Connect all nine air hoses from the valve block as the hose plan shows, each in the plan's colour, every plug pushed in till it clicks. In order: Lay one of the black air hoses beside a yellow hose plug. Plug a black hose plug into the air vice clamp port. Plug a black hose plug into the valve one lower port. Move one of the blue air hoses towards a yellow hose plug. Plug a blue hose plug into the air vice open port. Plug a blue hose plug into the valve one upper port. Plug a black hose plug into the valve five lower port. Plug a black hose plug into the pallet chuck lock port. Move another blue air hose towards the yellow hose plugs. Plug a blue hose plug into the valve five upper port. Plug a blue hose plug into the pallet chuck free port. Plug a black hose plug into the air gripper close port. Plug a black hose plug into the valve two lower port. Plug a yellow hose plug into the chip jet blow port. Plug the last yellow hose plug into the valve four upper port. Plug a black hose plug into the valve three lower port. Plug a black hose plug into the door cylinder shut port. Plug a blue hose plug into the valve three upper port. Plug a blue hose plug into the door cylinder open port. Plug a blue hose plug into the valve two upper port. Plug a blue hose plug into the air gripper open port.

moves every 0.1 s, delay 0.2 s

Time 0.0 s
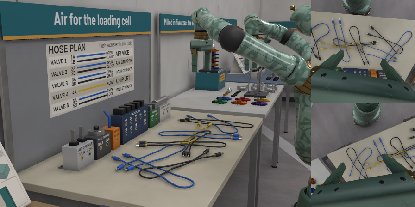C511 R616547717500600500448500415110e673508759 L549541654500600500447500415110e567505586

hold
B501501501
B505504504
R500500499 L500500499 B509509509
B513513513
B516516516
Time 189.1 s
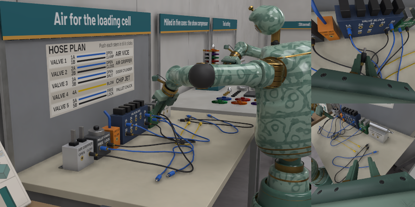C511 R593563804435564460448500585028e692545794 L497592672458582539568499574014e537538582

L477542517499486501500e490519537
L482541512499489501500e494519531
L486534509500491501500e497518524
L490526506500494501500
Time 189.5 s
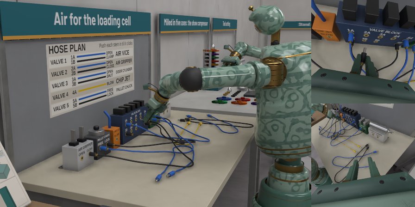C511 R593563804435564460448500585028e692545794 L486606680450582528548500588014e532545598

L492521504500496500500
L496512502500497500500
L499504500
hold
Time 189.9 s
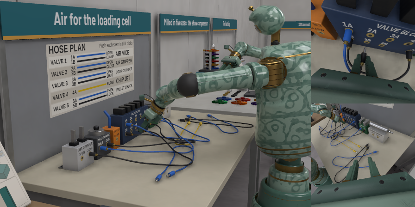C511 R593563804435564460448500585028e692545794 L482616683448582523540499591014e532550604

hold
hold
L496500504499500499500
L491499507498499498500
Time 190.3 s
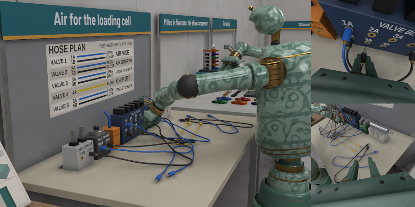C511 R593563804435564460448500585028e692545794 L482617683447582523540500592014e532550604

L491499507
L493499505
L494499503
L495499502
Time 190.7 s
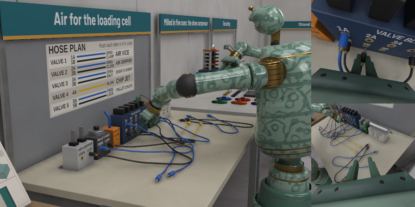C511 R593563804435564460448500585028e692545794 L478617686449583521539501592014e531550609

L495500502
L495500502
hold
hold
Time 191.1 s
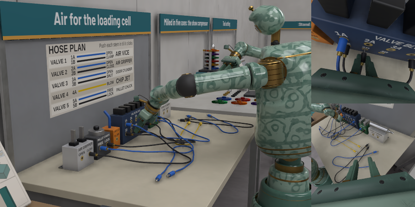C511 R594563804435564460447500585028e692545794 L477617686449583521539500592014e531551610

hold
L495500502
L492500503
L491500504
L490500504501500502500
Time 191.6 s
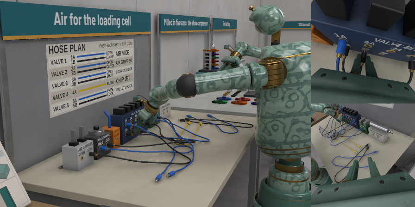C511 R594563804435564460447500585028e692545794 L476617687449584521539500592014e531551611

L489500504
L488500504
hold
hold
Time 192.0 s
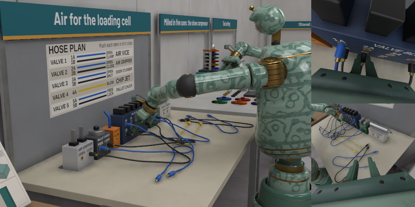C511 R594563804435564460447500585028e692545794 L474617688449583521539500592014e531551612

hold
L495499501
L497499500501500502514
L498499500
hold
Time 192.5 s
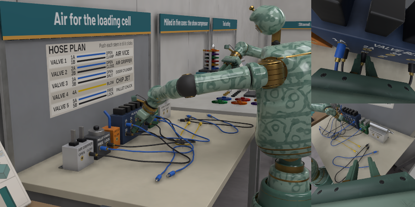C511 R593563804435564460448500585028e692545794 L474617688449583522539500592020e531551612

hold
L501499500500500500500
L501494499
L503488499
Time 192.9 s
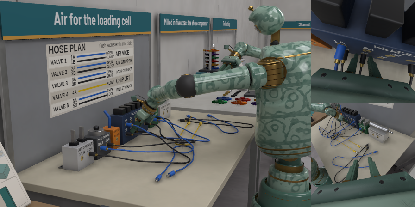C511 R593563804435564460448500585028e692545794 L474617688448583522539500592028e531551612

L509485499500502500500
L517483499500504500500
L528476498500507500500
L537469499500509500500
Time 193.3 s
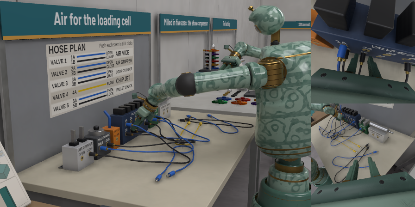C511 R593563804435564460447500585028e692545794 L477611687449583523542500591028e531548609

L544466505500513500500
L546468513500518500500e501479488
L545476525500523499500
L542485535500527499500
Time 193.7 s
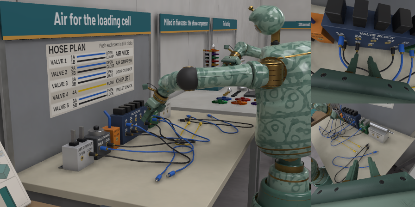C511 R593563804435564460447500585028e692545794 L495598690453582533558501582028e531540601

L538492543500530499500
L534496546500531500500
L532499547501530500500
L532500546501530500500
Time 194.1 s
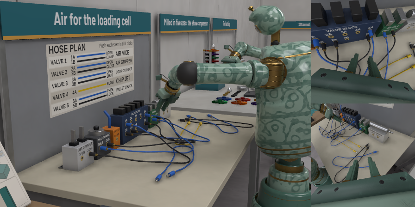C511 R593563804435564460447500585028e692545794 L509594704468583546583501556028e530538608

L532499546501530500500
L532499546501531500500
L533502546501531500500
L534505545501530500500
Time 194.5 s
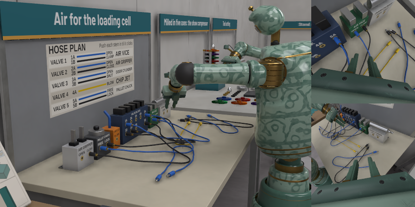C511 R593563804435564460448500585028e692545794 L521594723490583556599501517028e531541623

L533514538501525499500
L530523531501519499500
L523524521501512500500
L515519513501507501500
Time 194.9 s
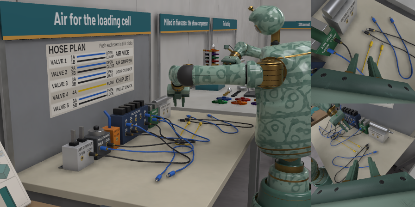C511 R593563804435564460448500585028e692545794 L535598741513582555597500477028e535547640

L508511506
L503504502500501500500
hold
hold
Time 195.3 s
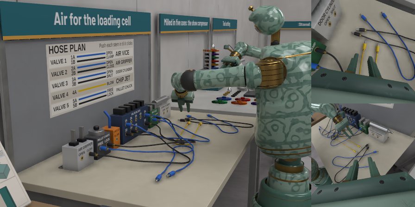C511 R593563804435564460447500585028e692545794 L540605746518582554595501468028e537551644

hold
L500499499
L502503502
L504509508
L508518517
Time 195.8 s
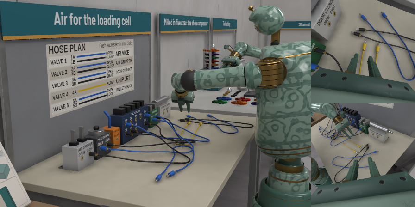C511 R593563804435564460447500585028e692545794 L540606747518582554595500468028e537551645

L511527525
L513532527
L512531525
L509526517
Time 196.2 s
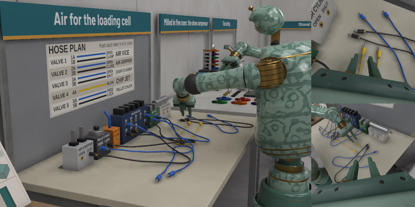C511 R593563804435564460448500585028e692545794 L544616756519582554595500468028e544557655

L505520508
L500515502
L499511500
L500507499500501500500
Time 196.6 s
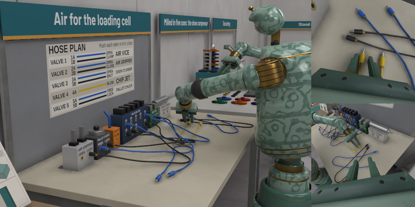C511 R593563804435564460447500585028e692545794 L546625760518582554595500468028e551563661

hold
L500502500500500500500
hold
hold
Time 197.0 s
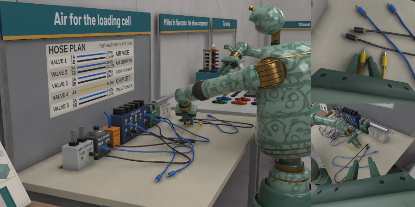C511 R593563804435564460447500585028e692545794 L546626760519582555594500467029e551564662

L500499500499500500490
L500496500500499500485
L500495500
hold
L500500499
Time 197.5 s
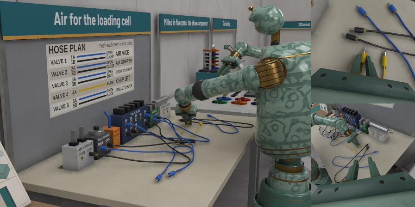C511 R593563804435564460447500585028e692545794 L546625761518582555595500468015e551563661

L500502500
L500503500
L501503500
hold
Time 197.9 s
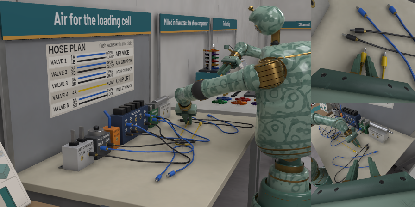C511 R593563804435564460448500585028e692545794 L546626760518582555595500468015e551564661

hold
L501501499499500500492
L500501499499500500492
L500501499500500500493
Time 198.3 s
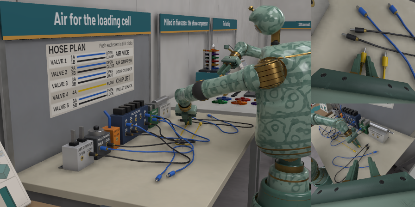C511 R593563804435564460447500585028e692545794 L546626760518582555595500468015e551564662

hold
L500499499
L499491498499498500500
L497479497500496500500
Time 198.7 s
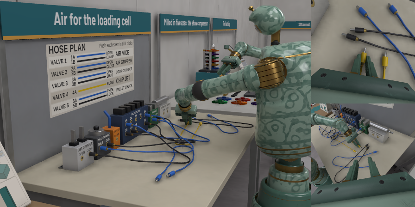C511 R593563804435564460448500585028e692545794 L546626760518582555595500468014e551564661

L495464495500493500500
L494452494500490500500
L493445493500488500500
L493444492500488500500
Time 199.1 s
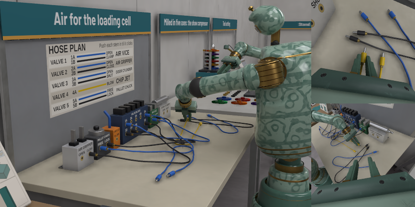C511 R593563804435564459447500585028e692545794 L544613758512582556598500478014e545555656

L492444490500488500500
L490445487500487500500
L484452478500486499500
L479462468500485499500
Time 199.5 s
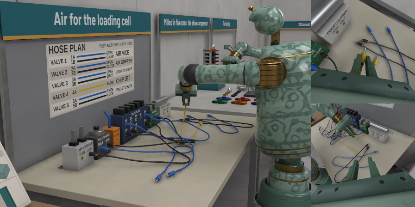C511 R593563804435564459447500585028e692545794 L541592755503582557600501494014e539539650

L474477458500486500500
L472489453500487500500
L470497450499488499500
L470500449499489499500
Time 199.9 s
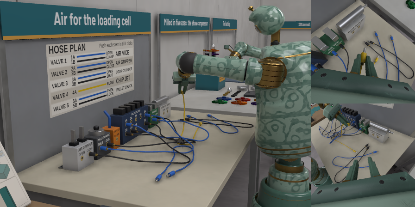C511 R593563804435564459447500585028e692545794 L532579740491581557599501515014e533530634

L471501449499489500500
L470501449499488500500e497495455
L470500449499488500500e500495456
L470500449499489500500e502499457
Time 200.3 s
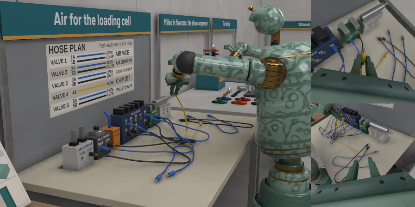C511 R593563804435564459447500585028e692545794 L518579717480582555594500534014e531529614

L470501449499489500500e504501458
L471501449499488500500e507499458
L471500449500488500500
L471500449500488500500
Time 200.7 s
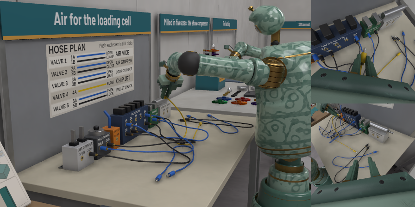C511 R593563804435564459447500585028e692545794 L508579698473582551588500547014e533529596

L472501449499489500500
L471500450499489500500
L470502450499488500500
L470507452500487500500
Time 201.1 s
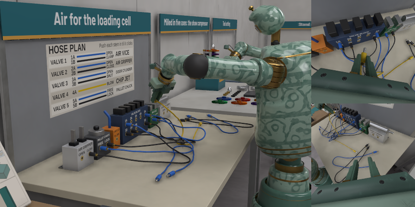C511 R593563804435564460447500585028e692545794 L496579676465582546579500561014e538530580

L470519459500486500500
L469532468499485500500e502511494
L472542479499486500500e496512505
L475547488499487501500
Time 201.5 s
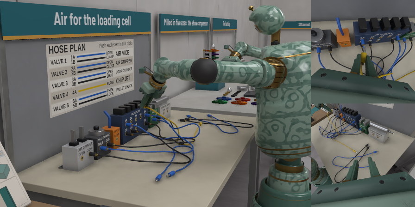C511 R593563804435564460447500585028e692545794 L482587656456582537564499577014e542534573

L479547494500488501500
L482544496500489501500
L486535497500491501500
L489526498500493501500
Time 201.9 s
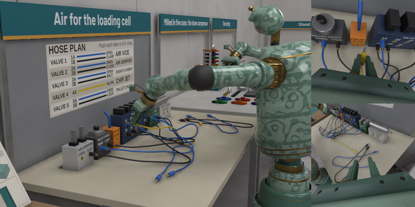C511 R593563804435564460448500585028e692545794 L472606652450582528549500587014e539542578

L492521499500495500500
L493517499500496500500
L496510499500497500500
hold
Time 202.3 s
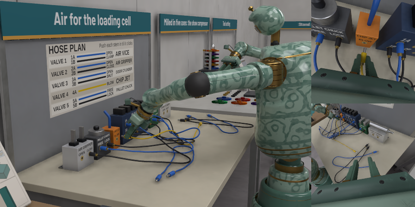C511 R593563804435564460448500585028e692545794 L468615651448582524542500591014e537547583

hold
hold
hold
hold
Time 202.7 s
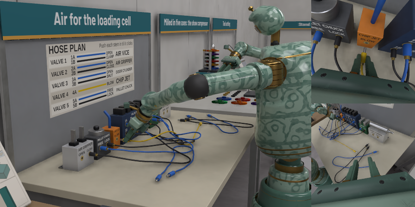C511 R593563804435564460447500585028e692545794 L468617651448582523540500592014e537548583

hold
L496499502
L492498504
L492499505
L493499504
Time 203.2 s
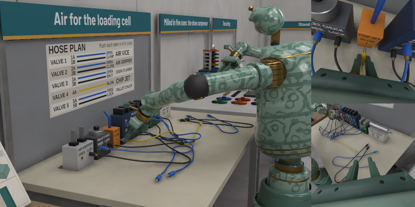C511 R593563804435564460448500585028e692545794 L466617652448582523540500592014e536548585

L493500503500500501500
L492500503
L491499504
L490498504
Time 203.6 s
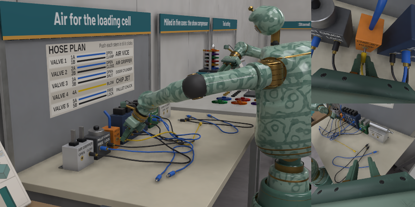C511 R593563804435564460447500585028e692545794 L463617653447582523540500592014e535548588

L489499504
L490499504501500502500
L489499504501500503500
L488499504
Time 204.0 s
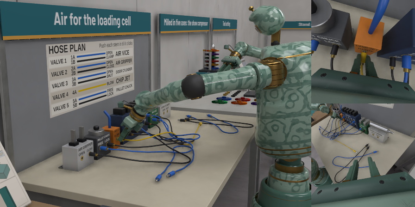C511 R594563804435564460447500585028e692545794 L461617654448583522539500592014e534549590

hold
hold
hold
L494498502e500497501
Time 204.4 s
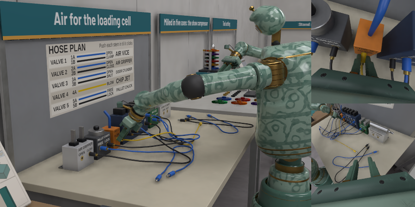C511 R594563804435564460447500585028e692545794 L460617655448582522539500592014e534549591

L497498501501501502514
L498498500
hold
L500500500
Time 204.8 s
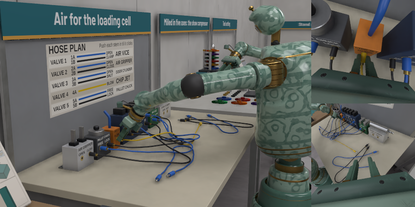C511 R593563804435564460448500585028e692545794 L459617655447582523540500592028e534548591

hold
L501494499
L503488499
L510484499500501500500
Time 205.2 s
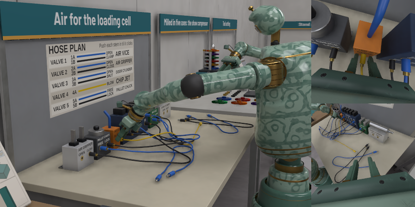C511 R593563804435564460448500585028e692545794 L459616655447581524540500592028e534548590

L517482499500504500500
L527476499500507500500
L536468499500509500500
L544466504500512500500
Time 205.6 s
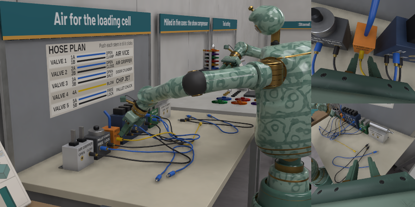C511 R593563804435564459447500585028e692545794 L468606655448581527546500589028e536543584

L546469511500514500500
L546477523500516499500e505486491
L545484533500518499500
L543491541500519499500
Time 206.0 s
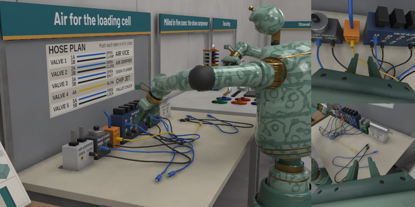C511 R593563804435564460447500585028e692545794 L485596659453581536561500579028e541537575

L540497545500519499500
L539500547500520499500
L539500547500520500500e489497528
L539499546500519500500e489496532
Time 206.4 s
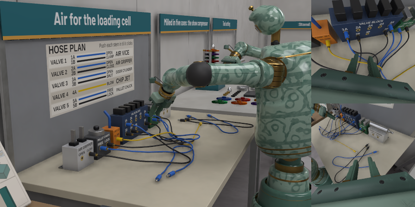C511 R593563804435564460447500585028e692545794 L504594680467581548583500556028e537536582

L539499546500518499500e490498534
L539500546500519499500e491500536
L539499546500519500500e493500538
L539499545500519500500e495501539
